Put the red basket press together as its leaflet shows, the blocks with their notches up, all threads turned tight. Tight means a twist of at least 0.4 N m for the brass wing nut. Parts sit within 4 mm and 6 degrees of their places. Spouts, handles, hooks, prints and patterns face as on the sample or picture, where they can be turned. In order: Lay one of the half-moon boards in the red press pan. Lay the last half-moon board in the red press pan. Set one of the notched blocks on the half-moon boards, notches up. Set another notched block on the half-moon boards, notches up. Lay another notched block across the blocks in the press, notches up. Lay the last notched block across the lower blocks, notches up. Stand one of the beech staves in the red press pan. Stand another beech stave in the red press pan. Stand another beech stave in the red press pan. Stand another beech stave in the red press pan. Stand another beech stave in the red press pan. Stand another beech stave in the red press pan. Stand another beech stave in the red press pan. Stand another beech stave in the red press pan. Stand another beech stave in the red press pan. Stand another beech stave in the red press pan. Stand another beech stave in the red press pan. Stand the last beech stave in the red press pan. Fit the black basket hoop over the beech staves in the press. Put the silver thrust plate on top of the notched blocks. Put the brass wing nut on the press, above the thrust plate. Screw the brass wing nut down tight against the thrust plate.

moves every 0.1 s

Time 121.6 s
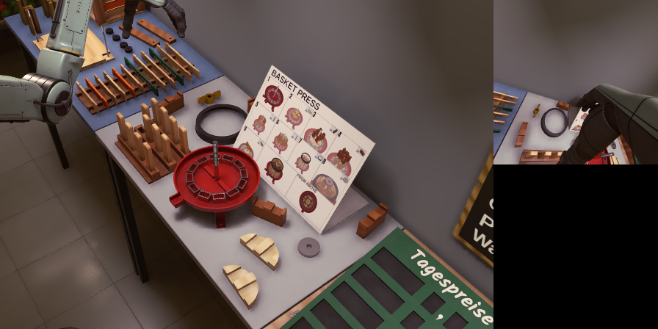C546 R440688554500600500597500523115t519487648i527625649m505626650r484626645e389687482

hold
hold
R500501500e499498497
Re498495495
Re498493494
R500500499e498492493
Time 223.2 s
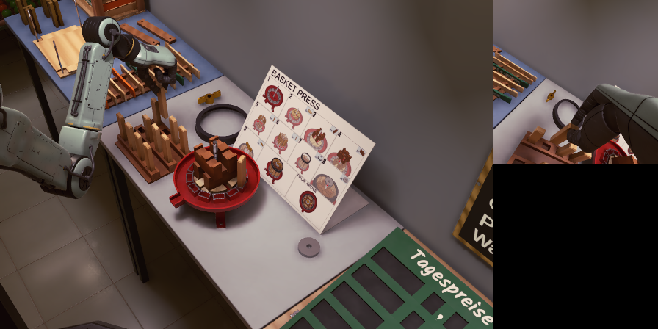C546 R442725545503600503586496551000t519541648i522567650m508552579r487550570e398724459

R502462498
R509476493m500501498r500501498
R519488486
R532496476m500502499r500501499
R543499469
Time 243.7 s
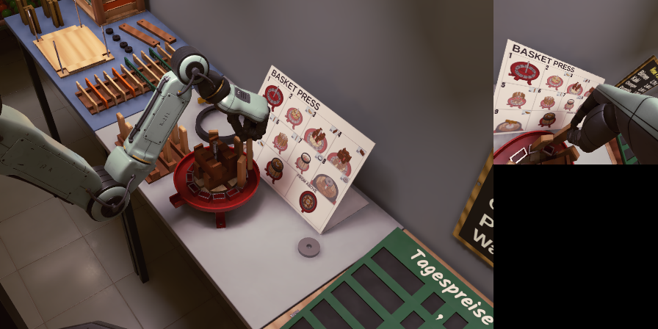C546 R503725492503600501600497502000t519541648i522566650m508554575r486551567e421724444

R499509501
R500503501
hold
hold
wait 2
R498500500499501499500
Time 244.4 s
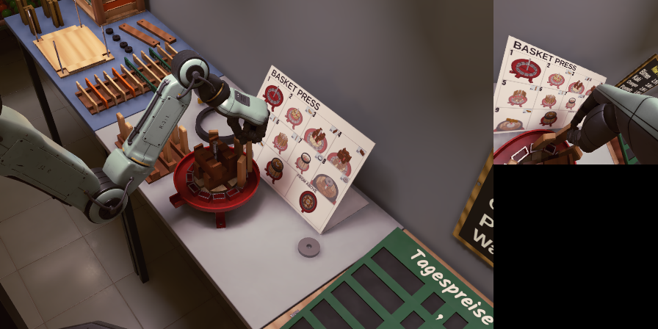C546 R503727492504600501600496501000t519541648i522566650m508554575r486551567e419724443

R495501499
R493502499498501499500
R493502499497501499500
R495503499
R498505500499500500500
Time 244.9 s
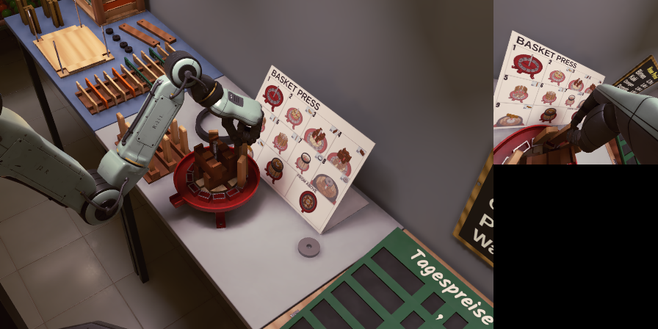C546 R500728491505600497600495500000t519541648i522566650m508554575r486551567e417726443

R500506500
R500507500
R500509500
R499511500
R500511500
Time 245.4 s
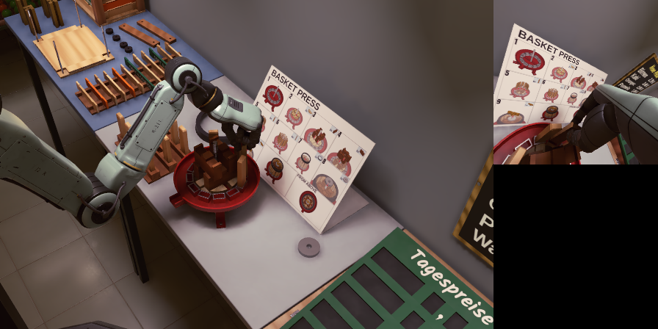C546 R500732491505600497600495500001t519540648i522566650m508554575r486551567e415726441

R500508500
R500505500
hold
hold
R500498500
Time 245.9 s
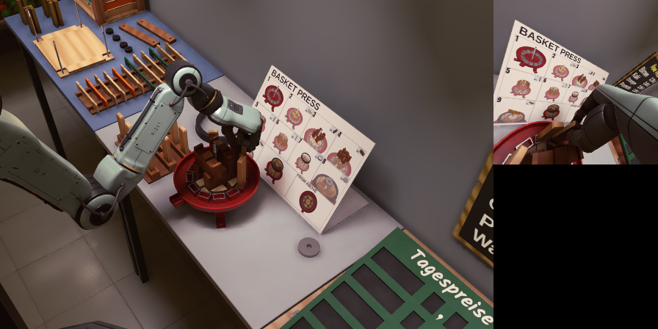C546 R499734491505600497600495500001t519540648i522566650m508554575r486551567e414727441

R501495500
R501490500
R500488500
R499488500
R500489500t503514496i502488496
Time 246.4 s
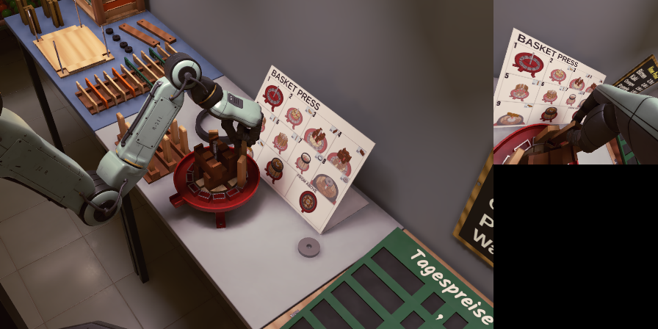C546 R500729491505600497600495500001t519540648i522566650m508554575r486551567e416726442

R501492500
R503495500
R505497500
R507498501
R507499501
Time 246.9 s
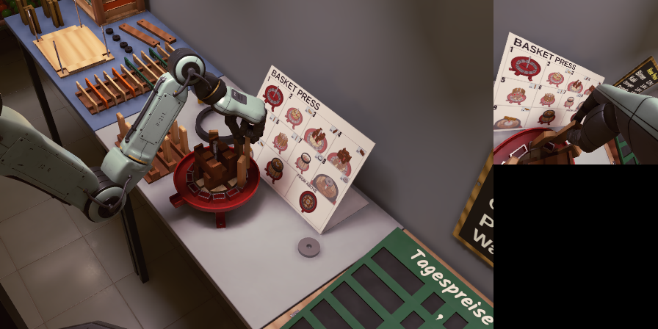C546 R502726492505600497600495500000t519541648i522567650m508554575r486551567e418725444

R505500501
R503500500
hold
hold
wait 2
R498501500
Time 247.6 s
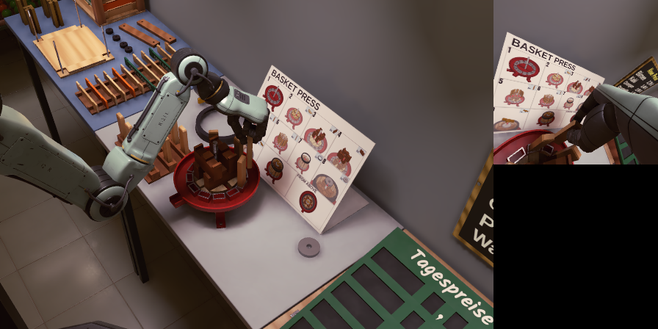C546 R503727492505600497600495500000t519541648i522567650m508554575r486551567e419724444

R496501500500499500500
R494502499500497500500
R493503499500497500500
R494505499500498500500
R497506500
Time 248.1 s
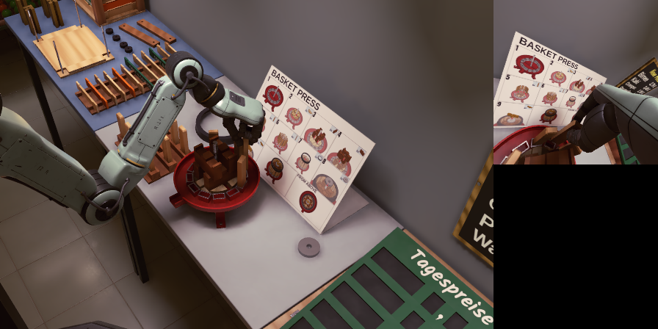C546 R500728491506600497600495504000t519541648i522567650m508554575r486551567e417726442

R499507500
R500510500
R500512500
R500513499
R500511500
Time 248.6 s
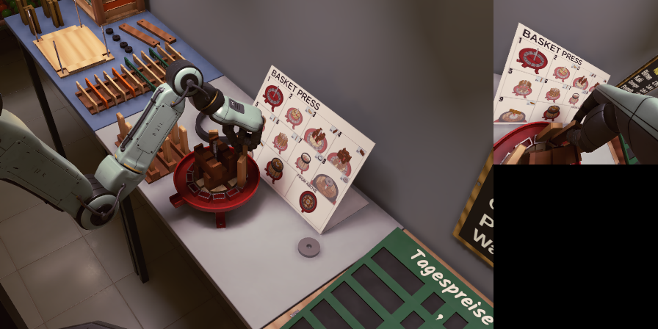C546 R500734491505600497600495504000t519541648i522567650m508554575r486551567e414727440

R500508500
R500504500
hold
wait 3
R500501500
hold
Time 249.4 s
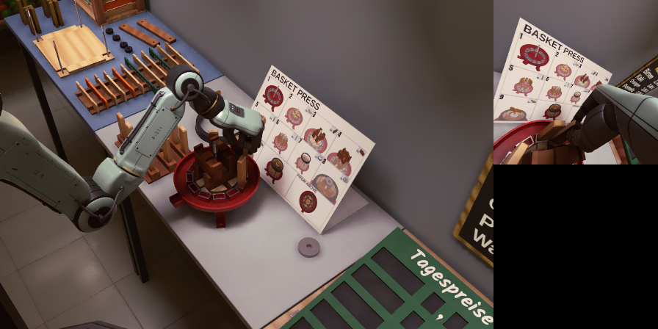C546 R500736491505600497600495504000t520541648i522567650m508554575r486551567e413728439

R500501500
R500501500
hold
hold
hold
R500500500500499500500t501507498i501494498
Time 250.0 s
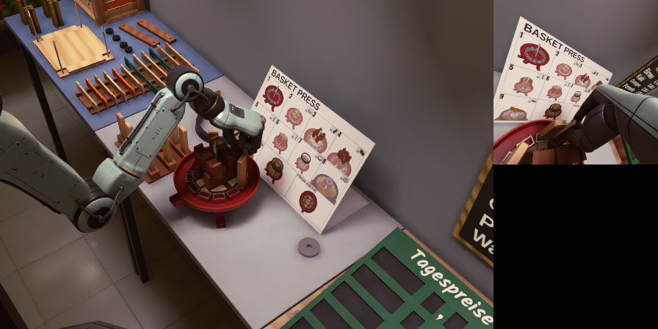C546 R500737491505600497600495504000t520541648i522567650m508554575r486551567e413728439

Rt501500500i500499500
Rt500499500i500501500
hold
R499495500t500499500i500501500
R499489500
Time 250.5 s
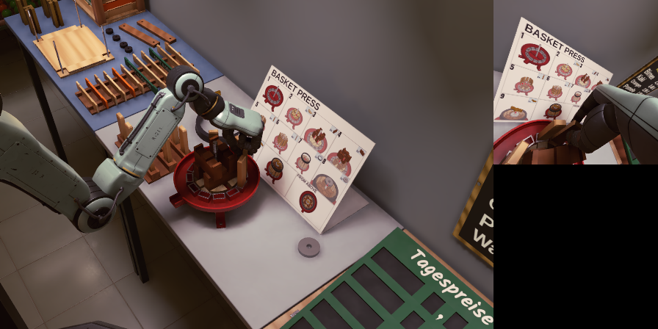C546 R500736491505600497600495505004t519539649i522569651m508554575r486551567e413728439

R500479500t500495500i499505500m500500501r500500501
R498472501t500495500i499508499m500500502r500498506
R492476507500498500500i499506499m500498508r501497508
R484487515500495500500t500499500m500499505r501498508
R472494525500493500500t500502500m499499508r500499506
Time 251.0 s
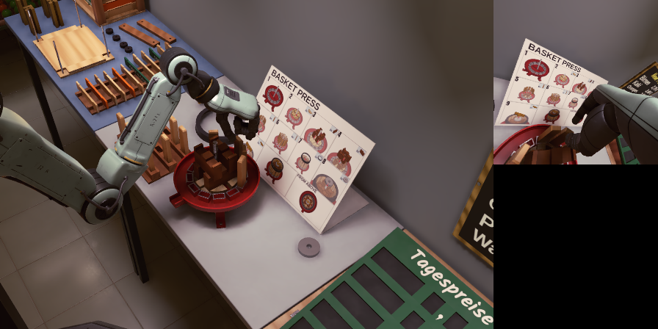C546 R496725495506600498599494509011t519534649i521576650m508552582r487548575e416725444

R463498532501490501500m499500506r500500504
R458500536501488501500t500502500m500500506
R457501538501488501500r500500501
R456501538501488501500m500500502
R456503538501488501500
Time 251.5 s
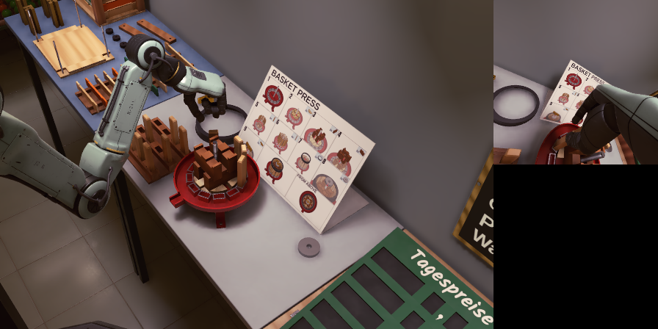C546 R474725514506600500596495529009t519536649i521576650m508552589r486548579e408726448

R456513538501487501500
R458524537501488502500
R462533533501489502500
R468536528501491501500
R479527517501494501500
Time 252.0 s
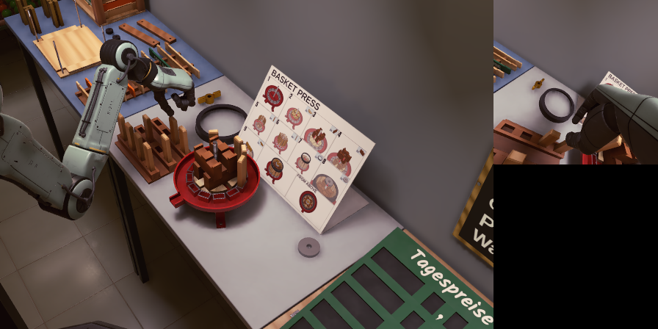C546 R452738533504600501587496548009t519536649i521576650m508552589r486548579e398728447

R490515508501497501500
R497507503
hold
hold
hold
hold
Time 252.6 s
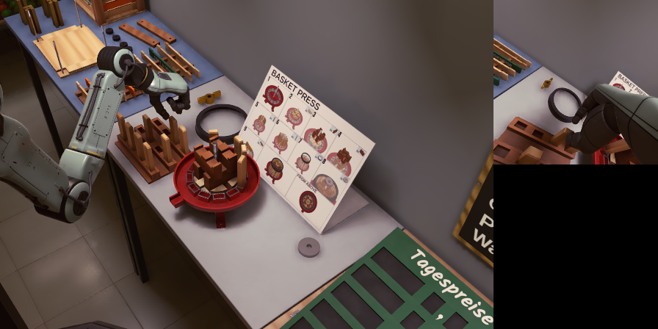C546 R449742536503600502586496551009t519536649i521576650m508552589r486548579e397729446

hold
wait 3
R500500499501500500500
R500501498
R501503498
R500508499
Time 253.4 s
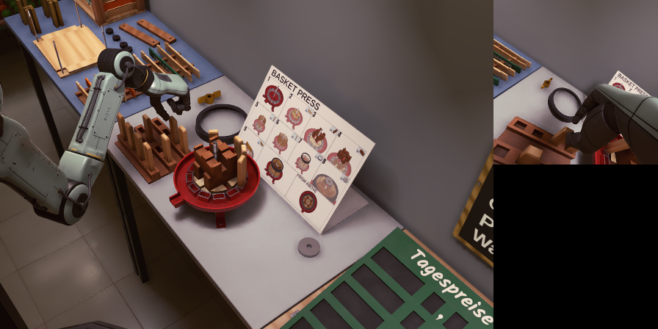C546 R449743535503600503586496551009t519536649i521576650m508552589r486548579e397729445

R500513500
R500512500
R500508500
hold
hold
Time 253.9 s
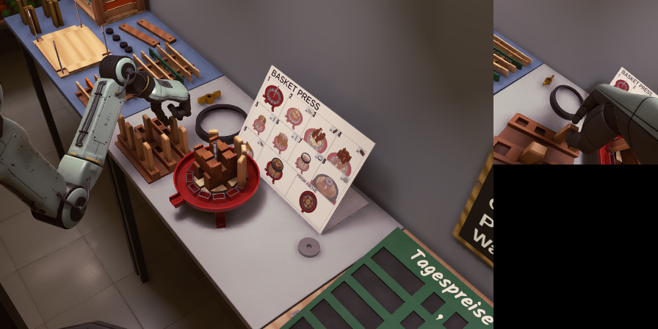C546 R449748535503600503586496551009t519536649i521576650m508552589r486548579e396730442

R500500500
hold
Rt500501500
Rt500505500i500496500
hold
Rt500505500i501496500
Rt500504500i501496500
Rt500504500i501496500
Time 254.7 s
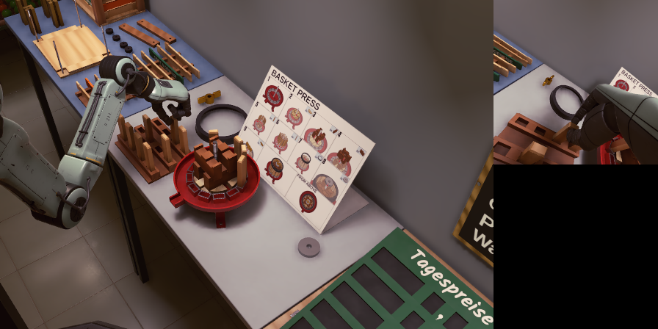C546 R449748535503600503586496551001t520542649i522572650m508552589r486548579e396730442

Rt500501500i499500500
Rt500505498i500496498m500500499r500500499
Rt501510497i501491497m500500496r500500496
Rt501512496i502488496
R500499500m500500496r500500496
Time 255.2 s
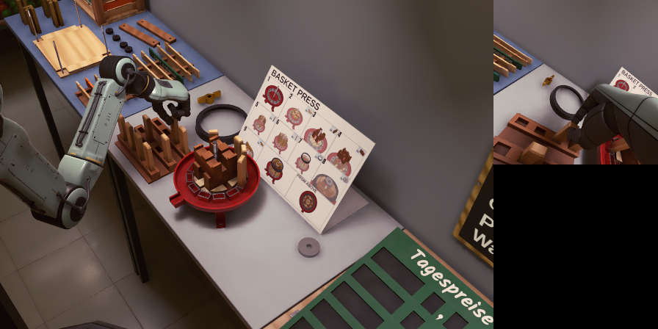C546 R449748535503600503586496551000t520544648i521570650m508552586r486548576e396730442

R500496499m500500496r500500497
R500490499m500500496r500500497
R500477500m500500496r500501497
R500464500
R500456500m500500496r500501497
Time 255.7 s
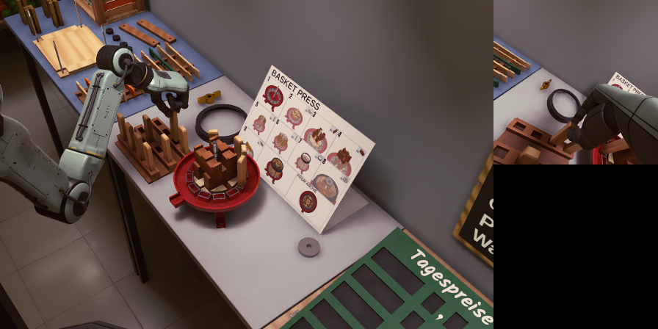C546 R449738535503600503586495551000t520544648i521570650m508553580r486549571e398729446

R500452500
R503450498500499500500i502488496m500501497r500501497
R509450495500497500500
R521453487499492501500
R533459479499488501500m500501499r500502499
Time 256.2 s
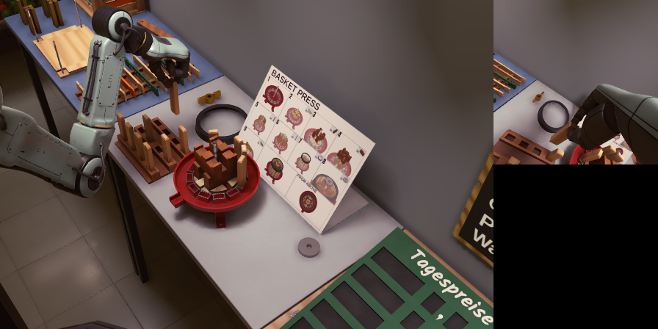C546 R454711532503600503583496556000t520544648i522570650m508554576r486550568e406722460

R543472473500485500500
R547484470500483500500
R547493470500482500500
R547498471500482500500
R543503473500484500500
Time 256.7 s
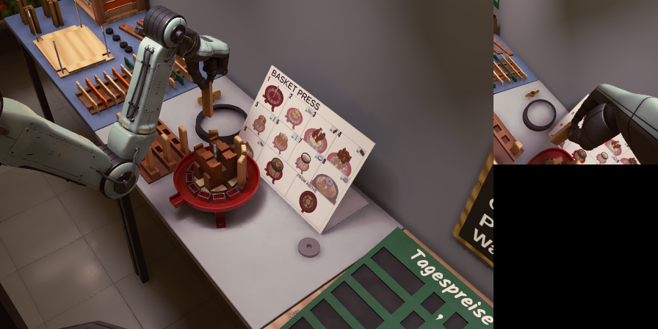C546 R478703517502600504561496579000t520544648i522570650m508554576r486552567e427717454

R536509477500487500500
R525521484500491500500
R512534492500495499500
R503542498
R500542500
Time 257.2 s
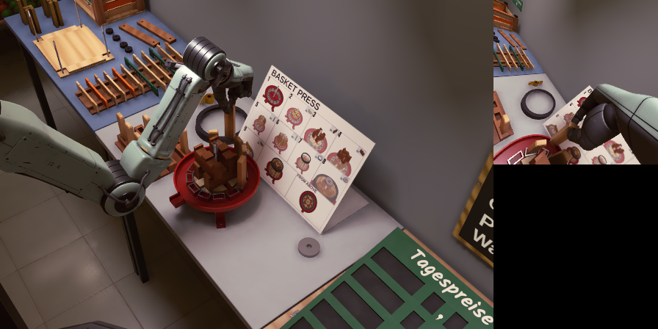C546 R490717509502600504548496588000t520544648i522570650m508554576r486552567e428720444

R500533500
R500519500
R500508500
hold
hold
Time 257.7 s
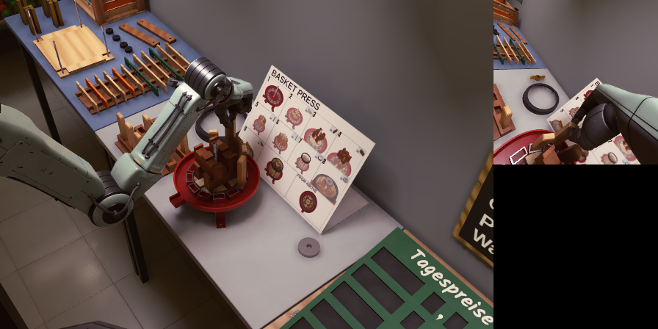C546 R490727509502600504548496588000t520544648i522570650m508554576r486552567e423724440

hold
hold
R499500497
R497501494501501500500
R496502492502502500500
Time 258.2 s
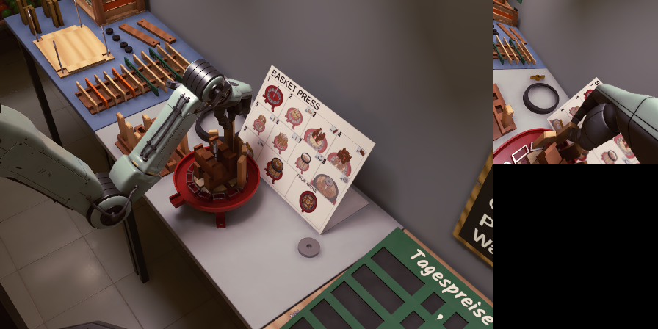C546 R489727508502600505549495587000t520544648i522570650m508554576r486552567e422724439

R496503492
R497504494501501501500
R499504497
R500506499
R500509500
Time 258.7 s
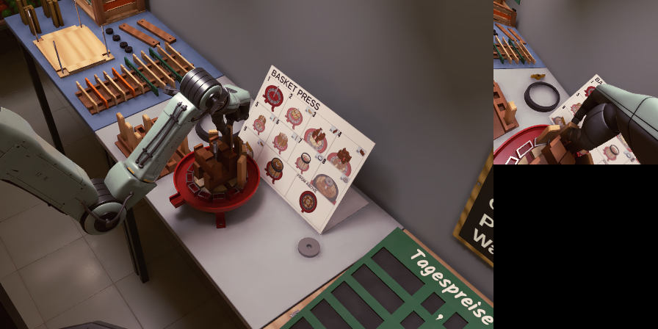C546 R489730506501600506550494586000t520544648i522570650m508554576r486552567e420726436

R500511500
R499510499
R500508500
R500507500
hold
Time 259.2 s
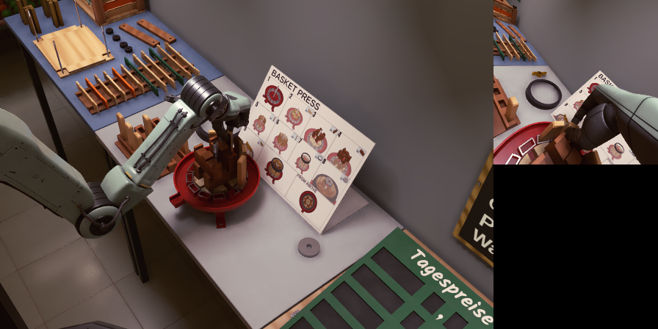C546 R488735505501600506550494586000t520544648i522570650m508554576r486552567e417727435

R500501500
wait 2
Rt501506498i501494498
Rt499500500i500499500
Rt500499500i500501500
R500499500500499500500
R500495500500500500500t500499500i500501500
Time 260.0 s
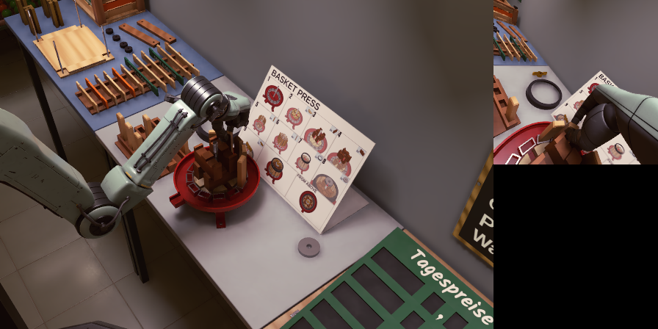C546 R488734505501600506550494587002t519542649i522572650m508554576r486552567e417727435

R499490500i500501500
R496481502500499499500t500498500i499502500
R491476505499495499500t500497500m500500502r500499502
R478482512498488499500i500501500m500498505r500498506
R464492520498480498500i500501500m500498509r500499506
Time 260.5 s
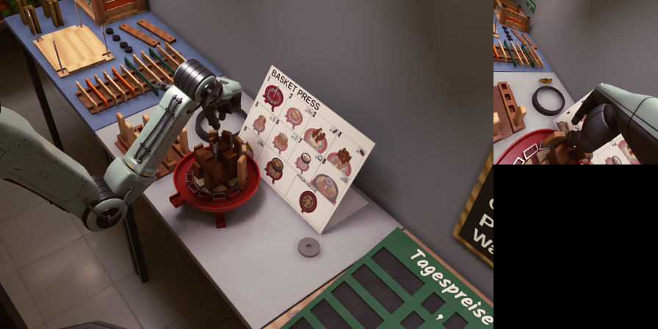C546 R481725509503600505538495592005t519539649i521574650m508553579r486550571e420726438

R453498526498474496500m500499505r500499506
R446500529498471496500m500500503r500499506
R443500530498469496500m500500503r500498505
R443502530499469495500r500499504
R444512530500469495500t501499500m500500503
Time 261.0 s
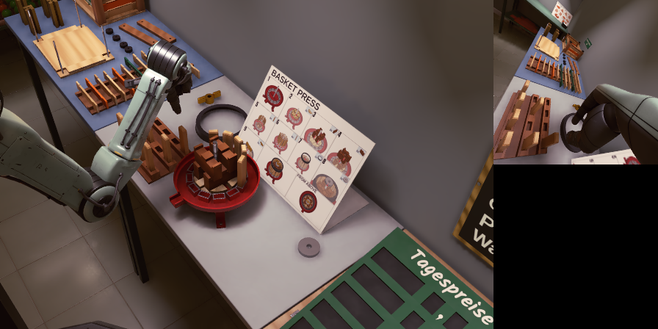C546 R452726525511599505483497598005t519539648i521574650m508552586r486549579e414726445

R445523529500469496500m500500503
R450531526501472497500t500499500
R458534522501477498500m500500502
R473527514501485499500
R486515507501493499500
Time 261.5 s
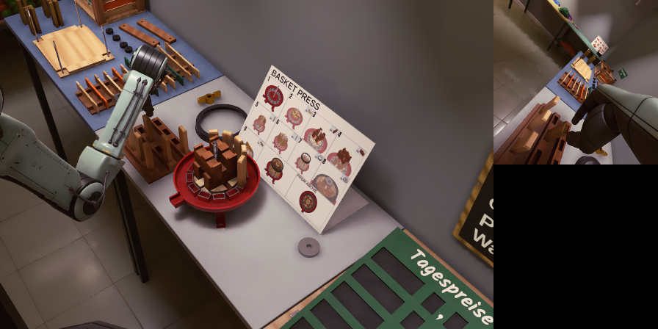C546 R430740537514599510444499583006t520538648i521574650m508552589r486549580e406727446

R495507502501497500500
hold
hold
hold
hold
R500502499t500496500i499504500
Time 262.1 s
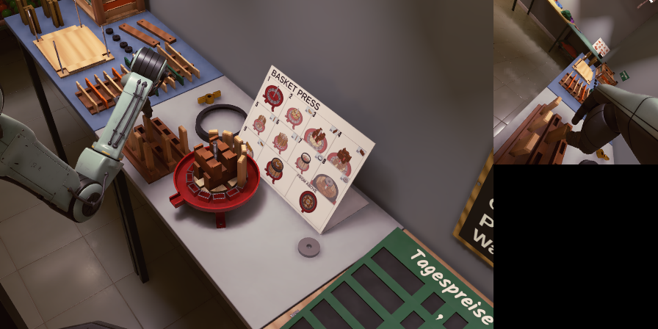C546 R430742537513599511443499582007t519538648i521575650m508552589r486549580e405728446

R501505498501499500500t500493500i499507500
R501510498
R500514499t500496500
R500512500
R500507500
